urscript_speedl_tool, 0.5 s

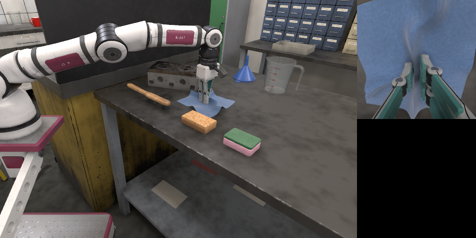R 119 401 860, 0 100 1, -74 1 -68, 10. Camera 1281, 1 50 86, 100 -1 0

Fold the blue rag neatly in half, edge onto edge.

speedl(in_tool([0.001, 0.001, 0.001, -0.01, 0.00, 0.00]), a=5)
rq_move(245)
